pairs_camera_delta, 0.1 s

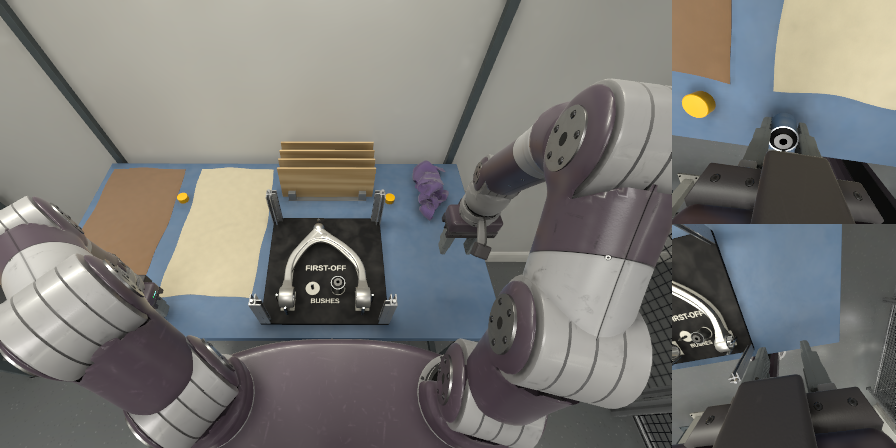R 264 50 697, 0 56 83, 100 1 0, 45. L -467 222 818, 0 57 82, 100 1 0, 36. Base. Head 0 56. Camera 835, 0 -56 -83

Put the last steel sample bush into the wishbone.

R: position x=+0 y=+0 z=+0 | L: position x=+1 y=-10 z=-16 rotation rx=+0.2 ry=-0.1 rz=-0.2 grip=-36 | base forward=+0 left=+0 turn_left=+0.0
